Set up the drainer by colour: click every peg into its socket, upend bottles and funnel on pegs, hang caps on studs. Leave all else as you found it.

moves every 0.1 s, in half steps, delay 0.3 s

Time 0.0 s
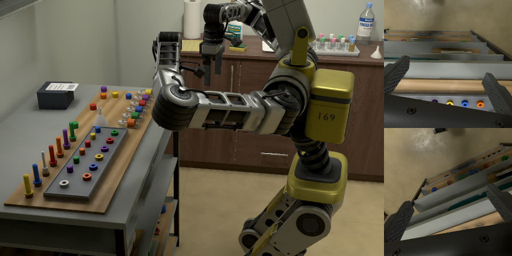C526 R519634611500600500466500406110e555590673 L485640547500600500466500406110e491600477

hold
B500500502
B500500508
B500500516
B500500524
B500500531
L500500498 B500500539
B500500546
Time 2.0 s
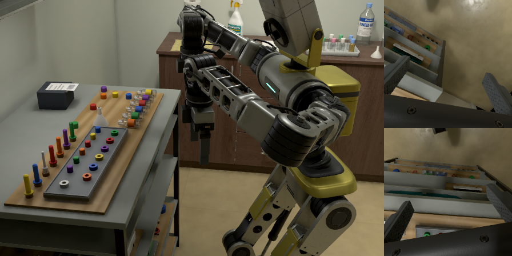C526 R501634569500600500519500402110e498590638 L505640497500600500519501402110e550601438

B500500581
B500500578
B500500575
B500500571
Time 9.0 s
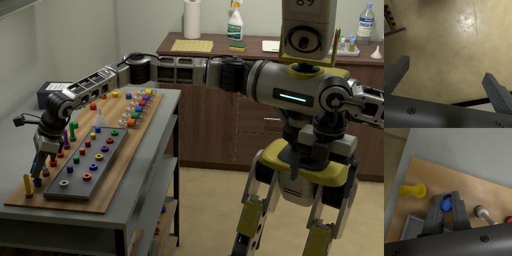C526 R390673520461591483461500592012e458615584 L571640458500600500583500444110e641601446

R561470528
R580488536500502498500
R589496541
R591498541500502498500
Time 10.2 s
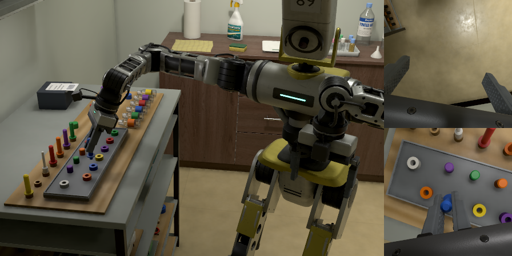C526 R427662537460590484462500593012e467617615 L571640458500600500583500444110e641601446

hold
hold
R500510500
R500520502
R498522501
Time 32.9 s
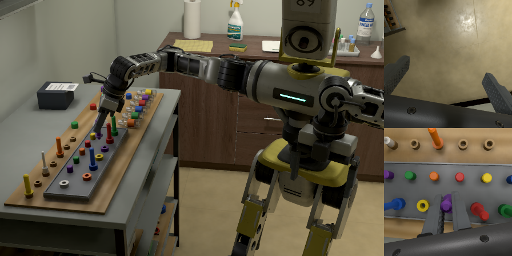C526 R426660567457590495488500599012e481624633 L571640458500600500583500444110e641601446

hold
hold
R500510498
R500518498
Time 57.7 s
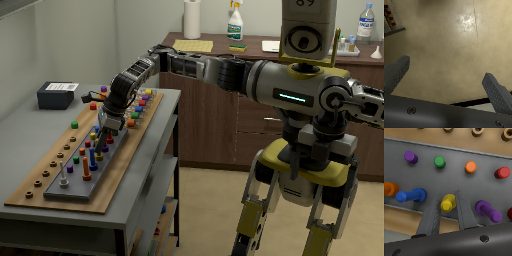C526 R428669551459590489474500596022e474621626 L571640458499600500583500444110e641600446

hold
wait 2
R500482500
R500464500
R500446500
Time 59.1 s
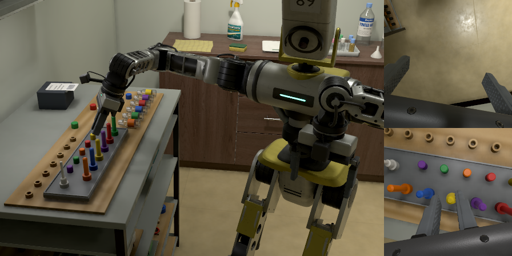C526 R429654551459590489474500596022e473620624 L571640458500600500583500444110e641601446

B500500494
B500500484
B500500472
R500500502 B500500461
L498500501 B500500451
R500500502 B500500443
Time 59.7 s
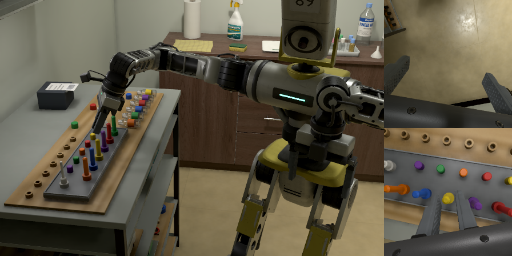C526 R429654554459590490476500597022e475620627 L569640458499600500582501442110e638601445

B500500435
R500500502 B500500429
B500500424
B500500422
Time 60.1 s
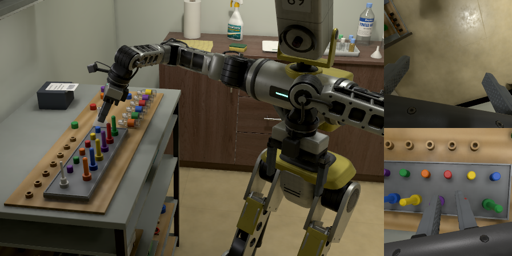C526 R430654577458590496490500599022e485620642 L555640462500600500573500431110e622600439

B500500421
B500500422
B500500424
B500500429
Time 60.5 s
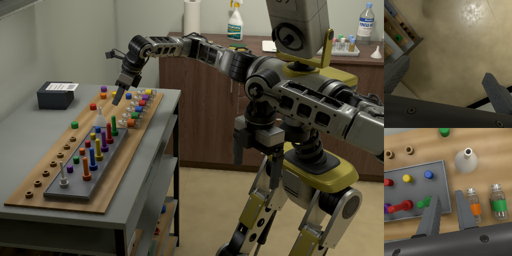C526 R437654611458590505512500599022e507620662 L534640471500600500555500417110e594600434

B500500435
B500500443
B500500451
B500500461
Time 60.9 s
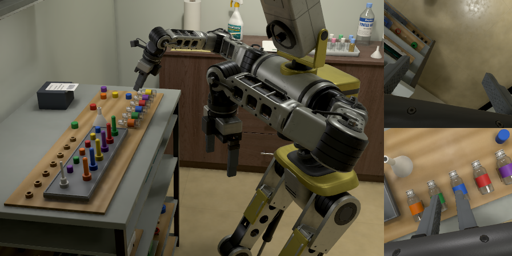C526 R453654643460590515534500594022e532620677 L516640485500600500535500406110e565600435

R499500498 B500500472
L500500498 B500500483
R499500498
L500500498
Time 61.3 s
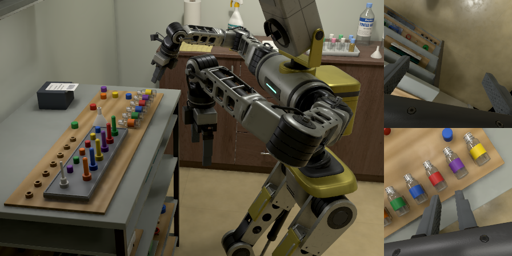C526 R466654661462590520547500588022e551620684 L506640495500600500522500402110e547600439

hold
hold
hold
R493506502501496502500
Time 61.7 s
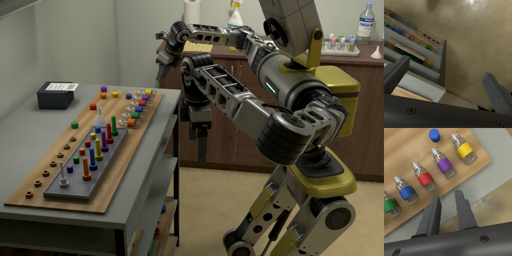C526 R471654665463590522551500586022e554620685 L504640499500600500518500402110e544601440

R486512507504490507506
R476520513507484512500
R469526515508478517505
R465530518508476518500
R462530519507476520504
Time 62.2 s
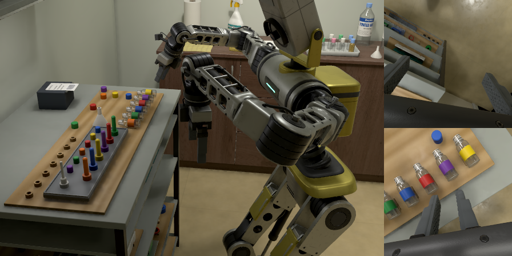C526 R469655666460589522548500588028e555620685 L504640498500600500518500402110e544601440

R463530517505476522500
R465530516505476522503
R470526513504478517500
R477522511502482515500
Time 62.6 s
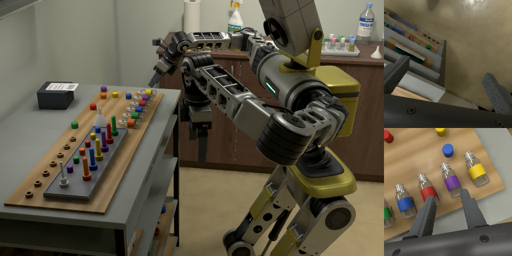C526 R463661669448583519534500594037e559621685 L504640498500600500518500402110e544601440

R483514508501486511500
R488508505502492509500
R493504502501496504500
hold
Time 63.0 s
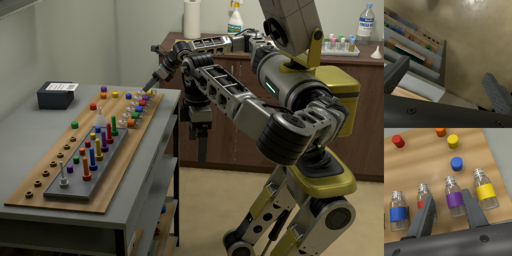C526 R455667673433573511517500599040e562622685 L504640498500600500518500402110e544601440

R500500500
hold
R500502500
R503512503
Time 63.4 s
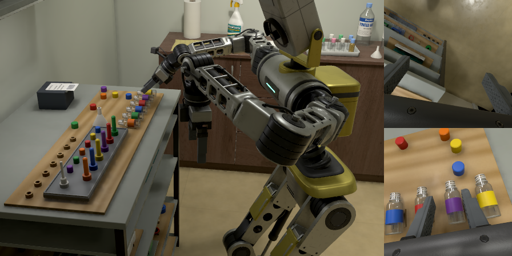C526 R453668673430571509512500599040e562622685 L504640498500600500518500402110e544601440

R505524505
R505534505
R503538503
R502532500
R502522500
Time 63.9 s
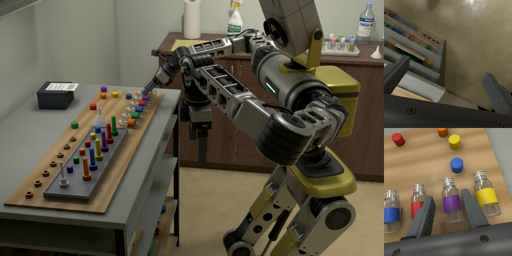C526 R454672674430571509513500599040e562622685 L504640498500600500518500402110e544601440

R500512500
hold
hold
hold
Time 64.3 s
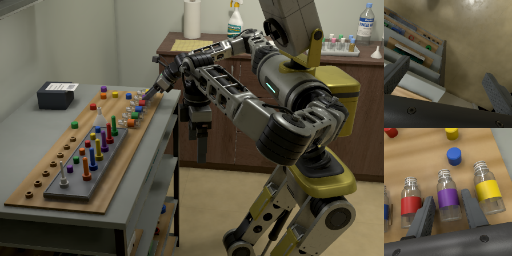C526 R455678674430571509513500599040e562622685 L504640498500600500518500402110e544601440

R502498500500500500496
hold
R500500500500500500496
hold
R500500500500500500496
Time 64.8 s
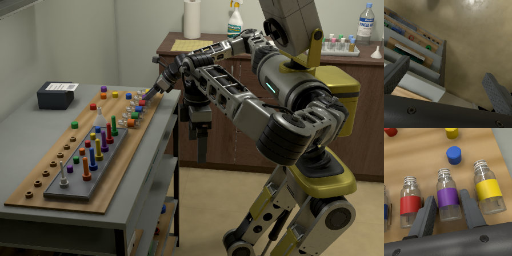C526 R455678674430571509513500599037e561622685 L504640498500600500518500402110e544601440

R500500500
R500500500500500500496
hold
R500490500
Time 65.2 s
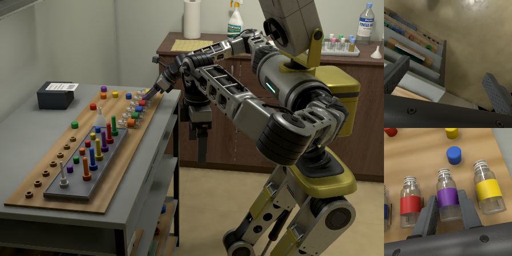C526 R455678674430571509513500599030e561622685 L504640498500600500518500402110e544601440

R500470498e506506500
R498454485508492500500e506508500
R491448463521478497500
R485452436536460495500
R481460413549446494500
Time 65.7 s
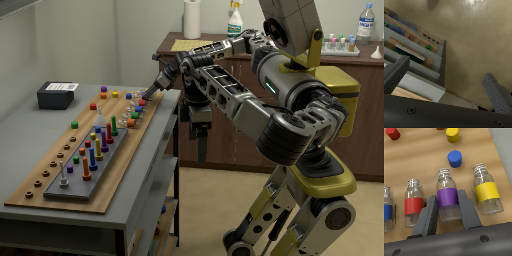C526 R455674674430571509512499599029e562622685 L504640498500600500518500402110e544601440

R478464400557438494500
R476466397562434493500
R476466397561434495500
R477466395559434494500
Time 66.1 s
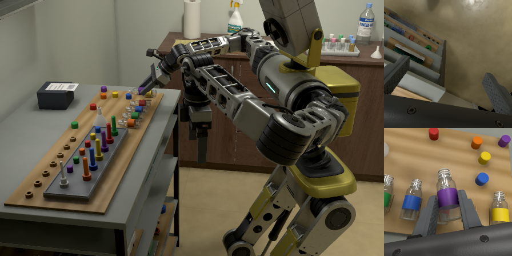C526 R451664659430571508480470593029e557621685 L504640498500600500518500402110e544601440

R479466396559434494500
R477466395561434497500e418470465
R477464395561434497500e416466458
R476464397561434497500e418466450
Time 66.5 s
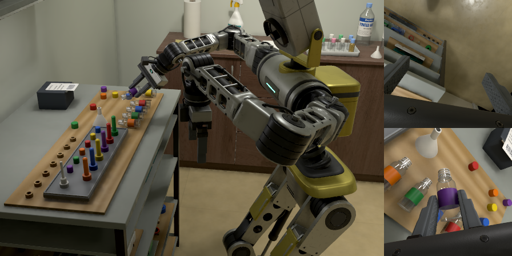C526 R446657636430571505440438551029e541618682 L504640498500600500518500402110e544601440

R478468398561434497500e423466446
R478466398560432499500e429460439
R479466396560432499500e435454432
R477464395560434499500
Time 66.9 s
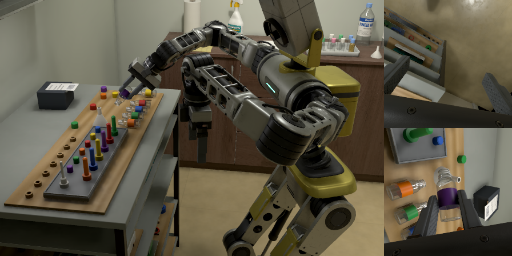C526 R442650616430571503429430494029e523611673 L504640498500600500518500402110e544601440

R476464397560434501500
R478466398560434501500
R480472400558436500500
R480478406555440502500
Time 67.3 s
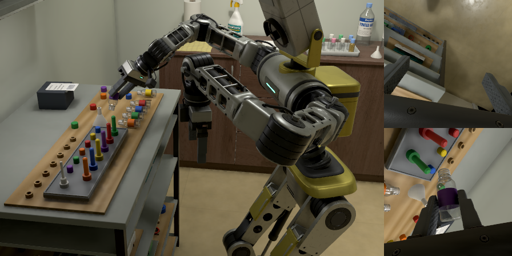C526 R437642591430571500451452427029e509602658 L504640498500600500518500402110e544601440

R484500424545450503500
R490530450529466501500
R494548474516482500500
R496544491
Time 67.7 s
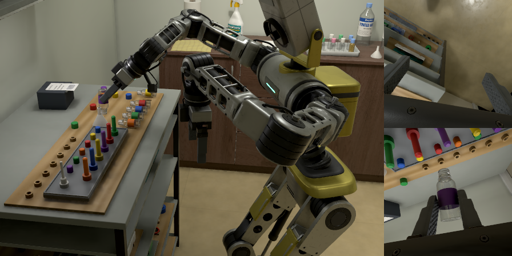C526 R432637570430571498492489401029e500594640 L504640498500600500518500402110e544601440

R499526498502498500500
R502512500
hold
hold
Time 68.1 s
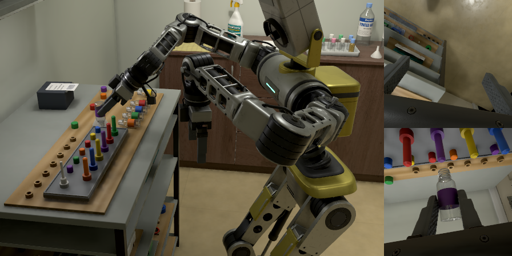C526 R431645565430571498504500400029e496596633 L504640498500600500518500402110e544601440

hold
R502510500
R502520499e499502498
R502526499
R500526498
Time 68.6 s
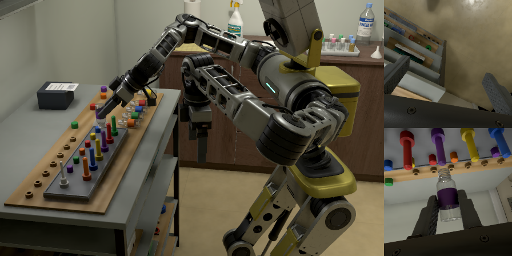C526 R431646565430571497504500400029e496596633 L504640498500600500518500402110e544601440

R500536502
R500544502
R500546500
R500542500
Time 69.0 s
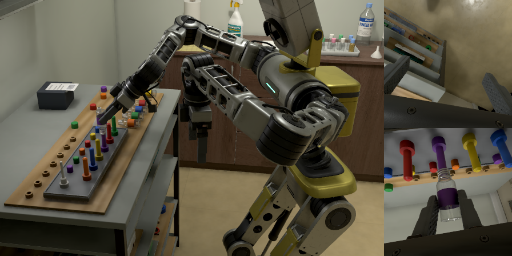C526 R432651565430571497504500400029e495598633 L504640498500600500518500402110e544601440

R500530500
R500520500
R500510500
hold
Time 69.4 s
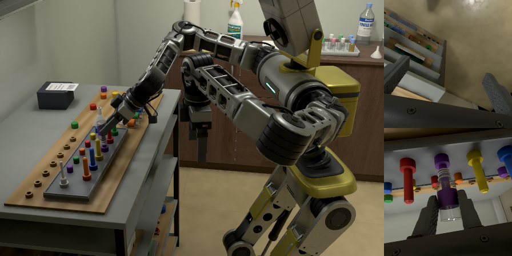C526 R432660565430571497504500400029e494602632 L504640498500600500518500402110e544601440

hold
R500502500500500500510
hold
hold
hold
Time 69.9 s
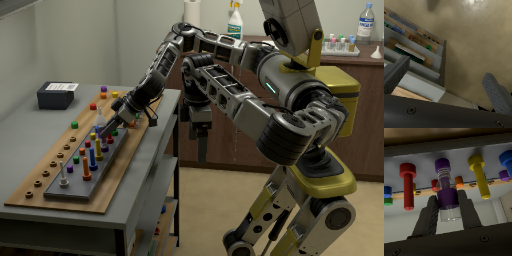C526 R432663565430571497504500400029e494603632 L504640498500600500518500402110e544601440

hold
hold
hold
R510482500
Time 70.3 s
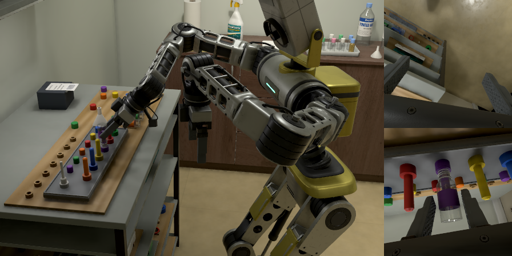C526 R432663565430571497504500400039e494604632 L504640498500600500518500402110e544601440

R522466501498502500500
R530452505494506499500
R532452512486514499500
R527466525471532499500
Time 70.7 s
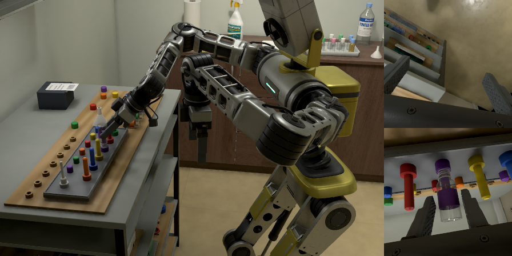C526 R432662565430571497504500400039e494603632 L504640498500600500518500402110e544601440

R519486538455550499500
R512504544447560499500
R509514548442564500500e514524543
R507514547440566501500
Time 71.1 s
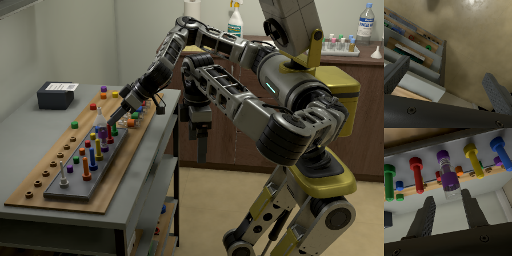C526 R439653568430571498491488401039e497599638 L504640498500600500518500402110e544601440

R508514549440566501500
R506514549440566501500
R507516547440566501500
R507516547440566501500
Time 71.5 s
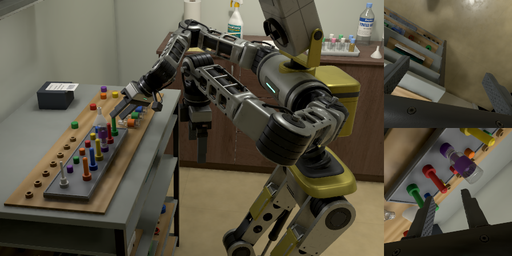C526 R441654578430571500450451428039e500605647 L504640498500600500518500402110e544601440

R506514549439566503500
R506514549439566503500
R507514547439564503500e529520534
R509514548441564506500
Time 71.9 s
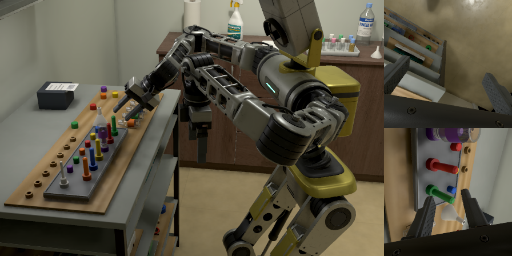C526 R443657588430571503429431487039e504612655 L504640498500600500518500402110e544601440

R509516548441566506503
R506516549439566505500
R506514549441566506500
R507514547441566506500
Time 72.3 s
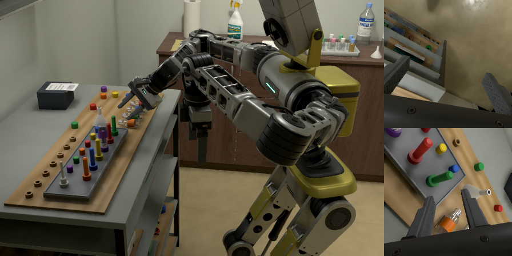C526 R444660598430571505437435543039e510617663 L504640498500600500518500402110e544601440

R507514545443562506500
R506516541451554508500
R504518532459544506500
R503522519474528504500
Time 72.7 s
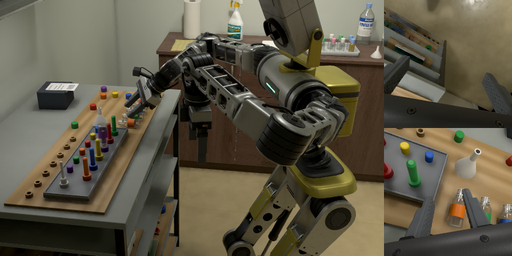C526 R446664609430571508479469593042e517622669 L504640498500600500518500402110e544601440

R501524511487514501500
R501516502
R500506500500502500500
hold
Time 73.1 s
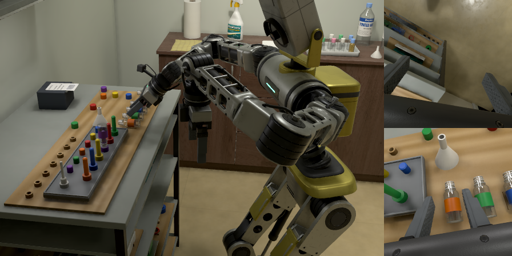C526 R447667616430570510512498599042e523624673 L504640498500600500518500402110e544601440

R500500500500500500500
R500502500e498490500
R500512500e498494500
R500522500
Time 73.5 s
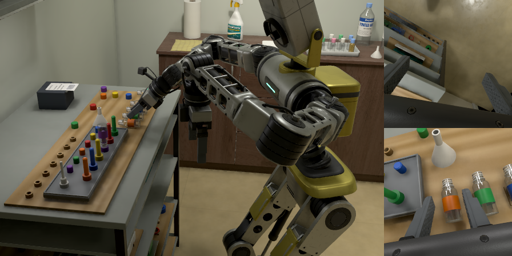C526 R447670617430571510514500599042e523625673 L504640498500600500518500402110e544601440

R500532500
R500534500
R502530500
R502522500
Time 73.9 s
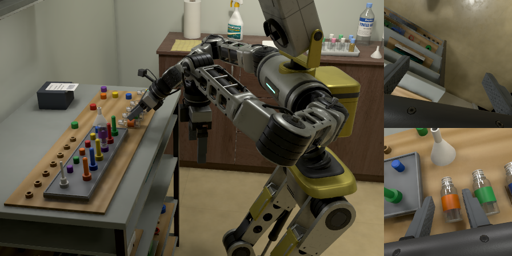C526 R447671617430571510514500599042e522624673 L504640498500600500518500402110e544601440

R500510500
hold
hold
R500500500500498500496
